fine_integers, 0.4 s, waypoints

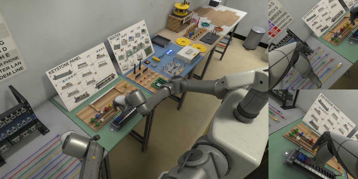R 609 56 97, 3 0 -100, 100 -1 3, 18, tips 15 27 134, 17 74 135, 7 48 71, -11 45 64. L 562 397 192, -1 0 -100, -98 20 0, 104, tips 9 10 133, 25 -112 135, 6 -113 135, -11 -113 131. Base. Camera 122 562 995, 43 -57 -71, -77 -64 5
60922,5579,9739,22120,21980,390,1806,1462,2651,13399,1683,7373,13549,728,4781,7138,-1068,4452,6450,56201,39706,19157,19777,-24344,-28,10370,876,1000,13306,2488,-11241,13486,647,-11264,13530,-1138,-11322,13130,0,0,0

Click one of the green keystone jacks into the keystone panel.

66252,13066,9185,22095,22132,162,1746,1448,2673,13418,1582,7415,13551,682,4661,7964,-1068,4333,7012,56248,39737,19121,19777,-24346,-39,10370,877,991,13309,2492,-11246,13485,647,-11257,13531,-1139,-11324,13129,-19,-9,-3
